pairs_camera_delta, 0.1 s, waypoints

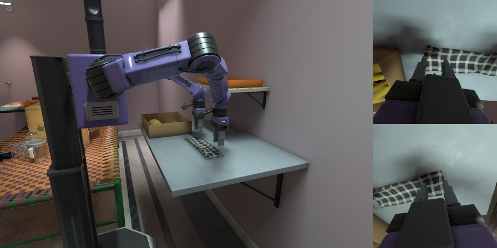R 151 80 932, 0 97 26, 26 25 -93, 41. L 69 25 1142, 1 97 25, 26 24 -94, 41. Base. Camera 1191, -1 -97 -26

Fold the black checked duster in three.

R: position x=-2 y=+0 z=+3 rotation rx=+0.0 ry=+8.2 rz=+2.2 | L: position x=-1 y=+2 z=-3 rotation rx=+0.1 ry=+8.3 rz=+2.2 | base forward=+0 left=+0 turn_left=+0.0
